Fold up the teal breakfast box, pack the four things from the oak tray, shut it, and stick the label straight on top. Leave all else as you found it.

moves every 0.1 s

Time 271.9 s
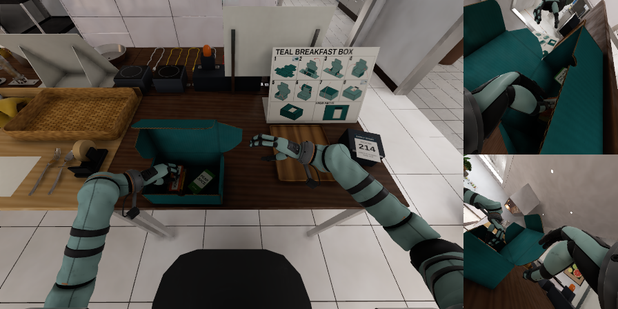C555 R519604324422558522444419516059t512504604i517576605m503575605e606603252 L450628315527592526434538436005t513469604i518451605m503451605e411620222 E500547

Lt499526503
hold
Lt499526502
R499498502t500504500i501495500m500496500
R498498510500499500500t500510500i501490500m500490500
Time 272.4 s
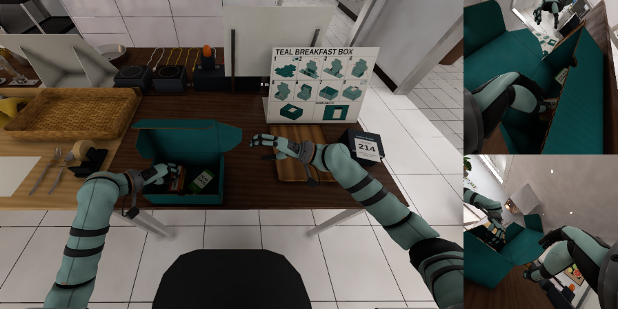C555 R519604325422558522444419515056t512505604i518573605m503574605e605603253 L450628315527593526434538436006t513469605i518451605m503451605e410620223 E500547

R497498517500498501500t500512500i500487500m500488500
R496498520500498502500t500512500i500488500m500488500
R494498522500498501500t500503500i500498500m500499500
R486498528500498501500t500498500i500499500m500499500
R477498526500497501500t500502500i500497500m500497500 Lt499525501
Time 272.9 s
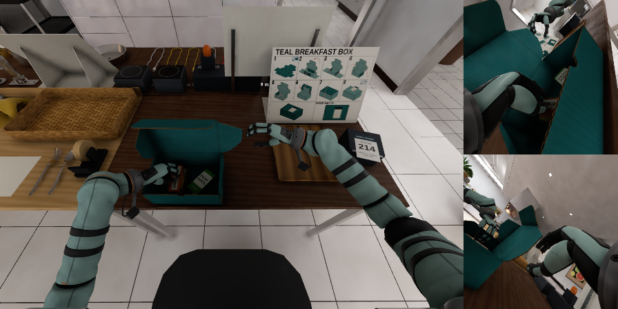C555 R514603337419556518446417513037t512514604i518563605m503564605e597603264 L450628315527593526434538436006t513470604i518451605m503451605e410620223 E500547

R469499510t500504500e482500519
R469500489500500501500e491505502 Lt499524502
R480500470501503503500t501506499i500497499m500498499
R486500460502507504500t501515497i500491498m500495499 Lt498523503
R480500461502511505500t502520494i500487497m500493498
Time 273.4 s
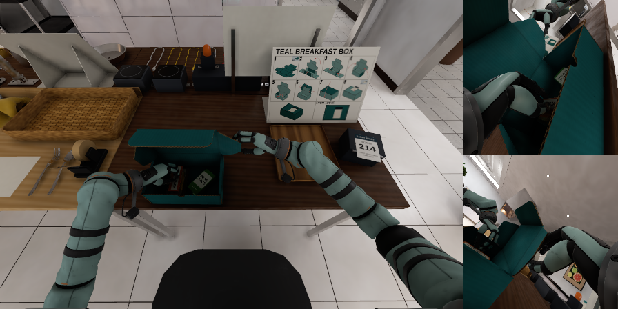C555 R502604326418552524450414515017t513526603i517553604m503557604e594608260 L450628314527593526433538436007t513470603i518451605m503451605e410620222 E500547

R471500469502513505500t500498501i500503501m500501501
R467500480501514503500i500509502m500503501 Lt499522503
R465499490501515501500i500514503e501494512 Lt499521503
R467497496501515501500i501511502e513471544
R474498502501514501500i501508501e508463555 Lt499521503
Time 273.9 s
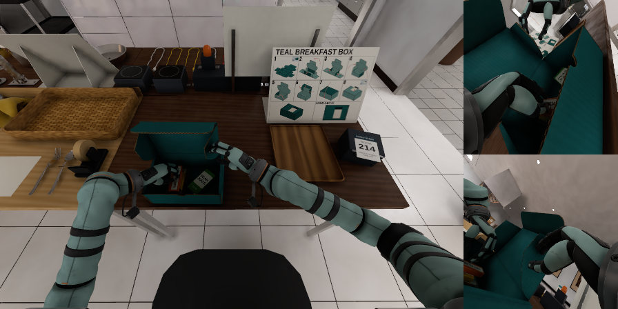C555 R486603320425547547460412525026t513521605i518560605m503559605e594608261 L450628315527593526434538436007t513470603i518451605m503451605e410620223 E500547

R480502511500514499500i501506501e493478540 Lt499521503
R483501515500512499500e482494523 Lt499520503
R485500516499510499500i500501501
R487499516499508500500i500499500
R488499517500507500500i500496500
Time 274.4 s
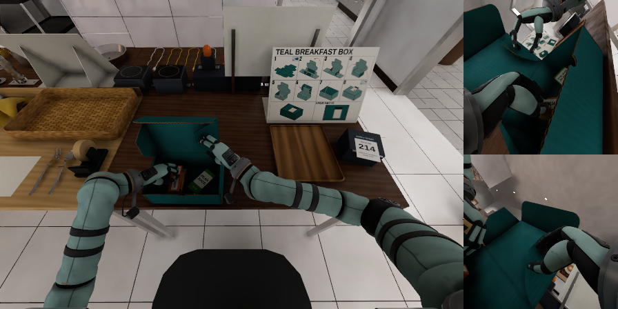C555 R478604329436547560466412533028t513520605i518563606m503557605e586603275 L450628315527593526434538436006t513470604i518451605m503451605e411620223 E500547

R492499512500505499500i500495499
R502499498500499499500m500502501 Lt499520503
R511499485500493500500m500503501
R517499478500489500500 Lt498520503
R520498479500486501500
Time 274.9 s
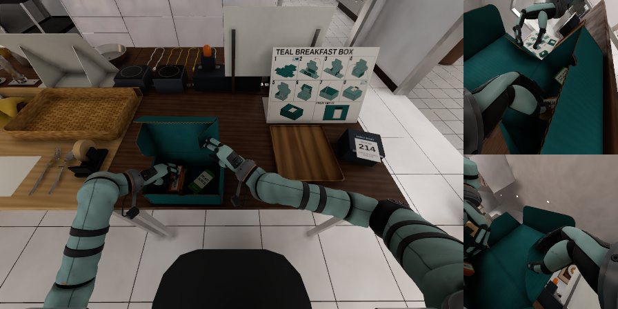C555 R482604323431547554463412529027t513520605i518559605m503559605e590602273 L450628315527593526434538436006t513470604i518451605m503451605e411620223 E500547

R521497486500485501500
R522499493500486500500e520501479
R522501498500487499500m500499500e522483499 L499507500
R521502501499488499500e527454525 Lt498519503
R524499506498487498500e526433538
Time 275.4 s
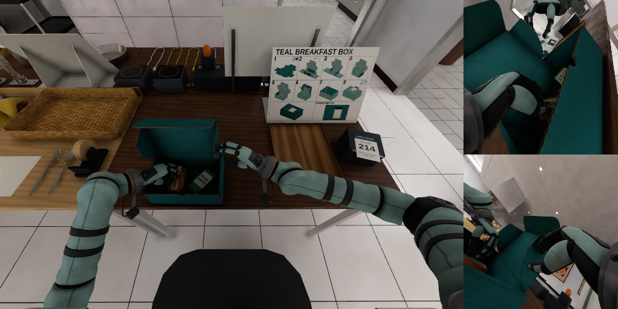C555 R494604321420548536457412519027t513520605i518559605m503559605e603593272 L450628315527593526434538436006t513469604i518451605m503451605e410620223 E500547

R530497509498487496500e521432531
R531493496497494495500e524453505
R529488478497501494500e530477478
R523488473498504494500e527492469
R516491478499504495500 Lt497520503
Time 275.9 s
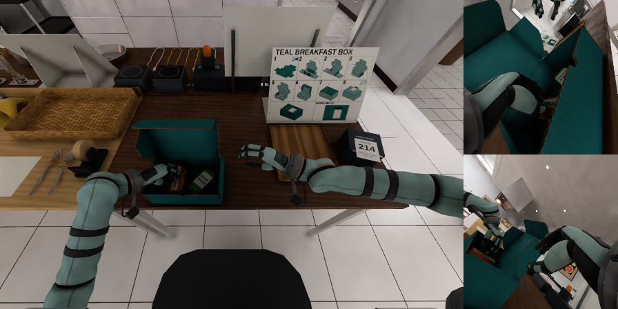C555 R509600314424557531448418521027t513520605i518559605m503559605e617573270 L450628315527593526433538436006t513469604i518451605m503451605e410620223 E500547

R507495488
hold
R498499501499500500500
hold
R499499500
hold
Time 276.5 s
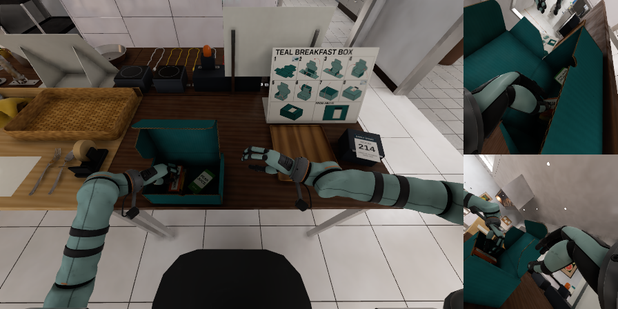C555 R510600312425558531447418523027t513520605i518559605m503559605e619573266 L450628315527593526433538436006t513469605i518451605m503451605e410620223 E500547

R500499501 L500508501
R501499502 L501508502 B499501500
R502499502 L502508503 B498503500
R502499502 L503508503t498520501 B498504500
R503499504 L504508503 B497505500
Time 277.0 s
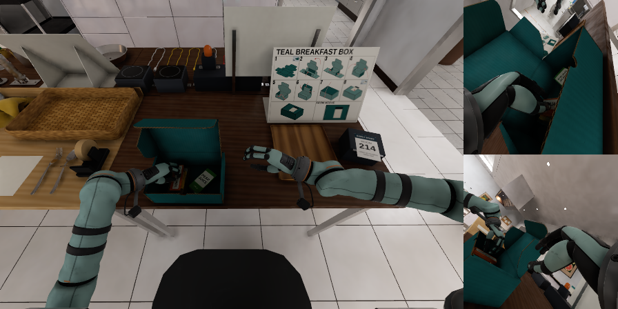C555 R512599312425558531447418523027t513520605i518559605m503559605e620571267 L451628316527593526433538436006t512470604i518451605m503451605e411620224 E500547

R505499505 L505508505t499520501 B496506500
R506499504 L506507505 B496507499
R507499505 L507507505 B495508499
R507499506 L508507506t499518503 B494509500
R508498506 L509507506 B494510500
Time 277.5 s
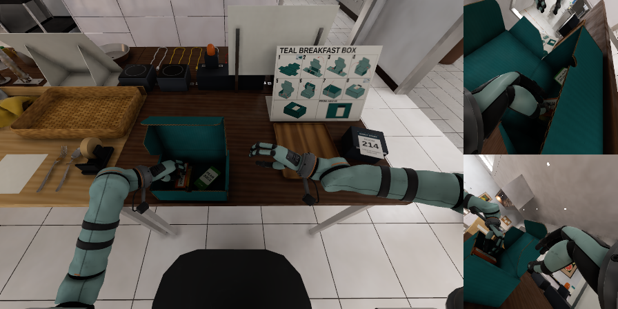C555 R516599315425558531447418523027t513520605i518559605m503559605e622566267 L455628318527593526433538436007t513470603i518451605m503451605e414621227 E500547

R510499507 L510507506 B494511500
R510499508 L511507507t499518503e514505505 B493512500
R510499507 L511507508t499517503 B493513499
R511499508 L512506508 B492513499
R512500509 L512507508t499517504 B492513500
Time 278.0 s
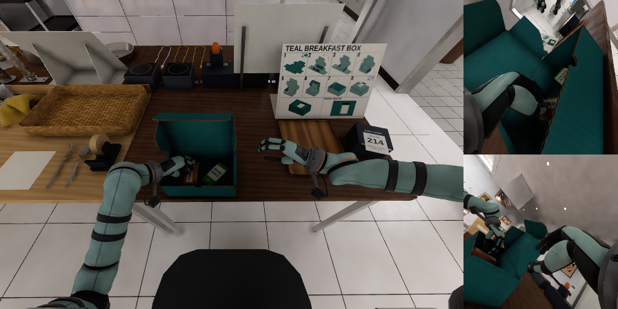C555 R523599319425558531447418523027t513520605i518559605m503559605e623561267 L462628322527593526433538436007t513470603i518451605m503451605e419623232 E500547

R513499508 L513507508 B492513500
R513499508 L513506509 B492514499
R513499509 L514507509 B491514499
R512499510 L514508509t499517502 B491514500
R513499509 L514508509500499501500 B492514500
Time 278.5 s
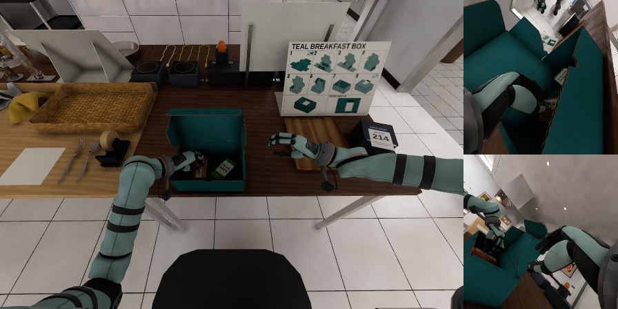C555 R530599324425558531447418523027t513520605i518559605m503559605e624557267 L470628327527593526433538435006t512469605i518451605m503451605e424624237 E500547

R513499509500499500500 L514508509e516502505 B492515499
R513499509 L513508509500500500500e515501505 B491514499
R512499509 L512508509 B492513499
R512499508 L513507508 B492513500
R512500509 L513507509 B492513500
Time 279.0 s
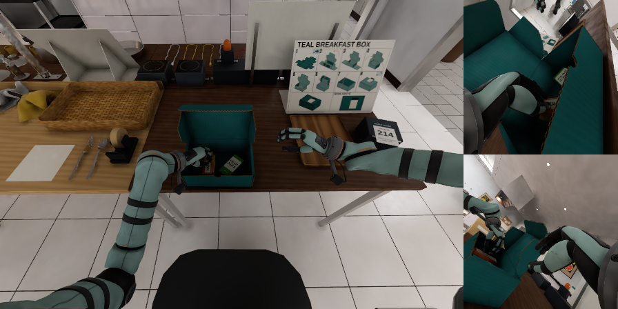C555 R538600328424558531447418522027t513520605i518559605m503559605e624554267 L477628331527593526434538435006t512470604i518451605m503451605e430624242 E500547

R511499508 L511507508 B493513500
R510499507 L510508507t500517502 B493512499
R509499507 L510507507 B493511499
R509499506 L509507506 B494510500
R508499506 L509507506 B495509500
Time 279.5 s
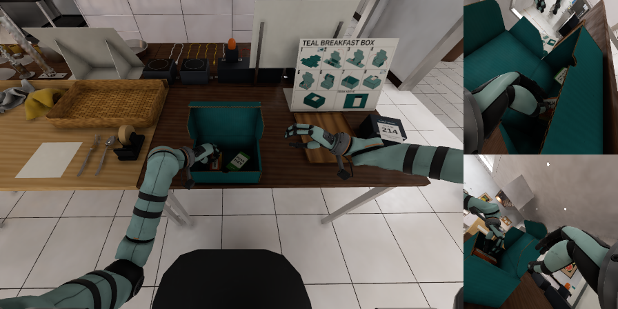C555 R544599332424558531447418522027t513520605i518559605m503559605e624553267 L483628335527593526434538435006t513469603i518451605m503451605e434623246 E500547

R507499506 L508507505 B495508500
R506499505 L506507504 B495507500
R505499503 L505507504t500517503 B496506500
R504499502 L504506503 B497505499
R503499503 L503507502 B498504499
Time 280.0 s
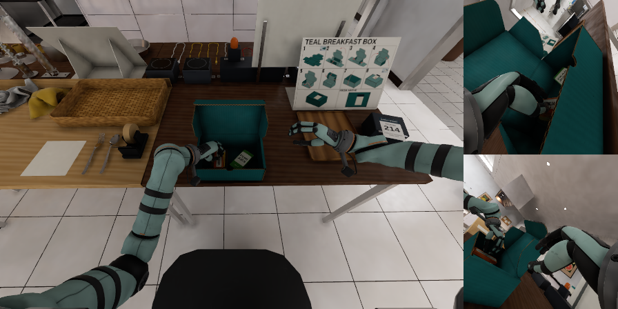C555 R547599334424558531447418522027t513520605i518559605m503559605e624552267 L486628337527593527434538435006t513470603i518451605m503451605e436623248 E500547

R502499502 L502507502 B499503500
R501499501
Lt500517504
L500507500
hold
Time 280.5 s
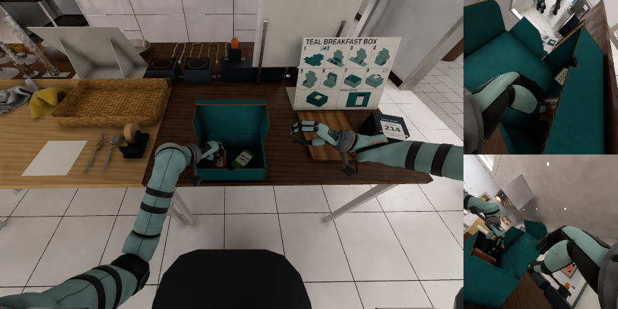C555 R548599335424558531447418522027t513520605i518559605m503559605e623552267 L487628337527593527434538435006t513470605i518451605m503451605e436623248 E500547

hold
Lt500517502
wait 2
R497491500498504497500t500497500i500503500m500503500 L499487500e488497508
R494483500496507494500t500491500i500509500m500509500 L497474499t500517502e474493516
R491474499494510492500t500488500i500511500m500511500 L490465492501501498500t500502500e467491515
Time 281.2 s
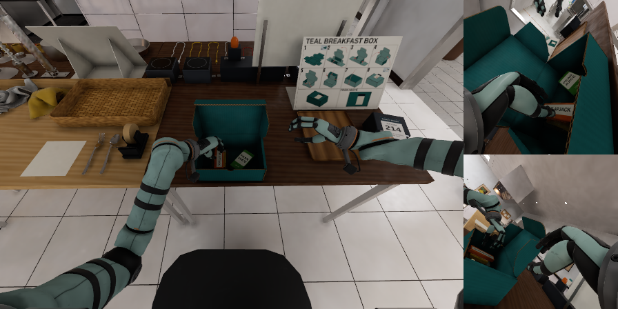C555 R546595334430563533444423530036t513515605i518564605m503564606e624549264 L486621336526593526433537435021t513485607i518451605m503451605e431621251 E500547

R490470497493513490500 L481462485501504497500t500490498e468492509
R490468496493513489500 L470471487503509495500t500487498e466492502
R490469497493513489500 L463483493505513493500t500490498e463491496
R489473498493512490500 L463489497505513493500e465490495
R490476498493511491500 L465492498504512493500e470490495
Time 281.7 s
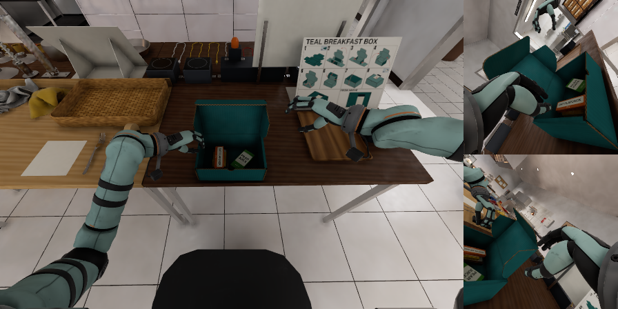C555 R542580334453580537441440553050t513508605i518570605m503570605e628541257 L470609332540588526427548451008t513472605i518451605m503451605e413617252 E500547

R491476498493511491500e501520502 L463492498504511492500e475492493
R491474500493513490500 L458491498506509491500t500499500e479493491
R486475503493515491500 L455492500507504490500e486497488
R480481506493516492500 L457494503507496489500e497503485
R477487508492516494500 L460496505507490489500
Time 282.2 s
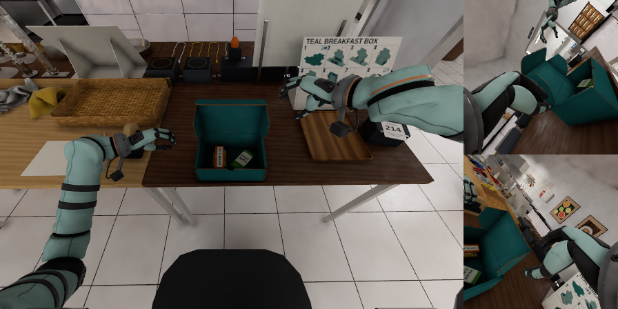C555 R535569336476591534450458576050t513508605i518570605m503570605e624546266 L448605333557575534435566462007t513471605i518451605m503451605e403615245 E500547

R476491509492516495500 L463497506507488490500
R475492510492517495500 L469498505506489492500
R474492510492517495500 L476498504504492493500
R472494512492517495500 L485498502502495496500
R468499518492517496500 L494499500501497498500
